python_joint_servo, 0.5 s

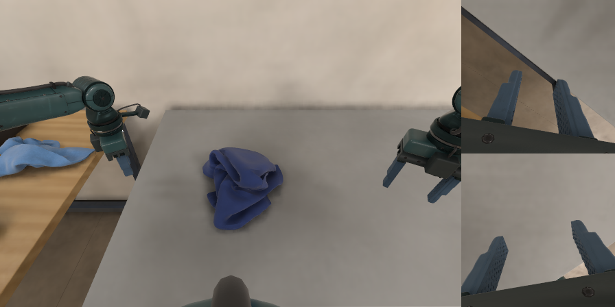R joints 101 75 -101 109 -87 89 -116, 411 -371 317, 0 0 -100, -50 -87 0, 70. L joints 93 45 -104 81 95 -78 -27, 536 279 258, 1 -1 -100, -89 -46 0, 36. Torso joints 362. Base. Head 0 41. Camera 114 0 673, 75 0 -66, 0 -100 0
right.servo_j([1.769, 1.301, -1.760, 1.899, -1.521, 1.552, -2.030])
right.gripper.move(0.070)
left.servo_j([1.632, 0.792, -1.815, 1.421, 1.650, -1.363, -0.476])
left.gripper.move(0.036)
torso.move(0.362)
base.move(0.000, 0.000, 0.000)
head.move(0.002, 0.720)

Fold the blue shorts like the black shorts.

right.servo_j([1.767, 1.272, -1.753, 1.913, -1.516, 1.553, -1.883])
right.gripper.move(0.030)
left.servo_j([1.628, 0.791, -1.815, 1.418, 1.649, -1.361, -0.477])
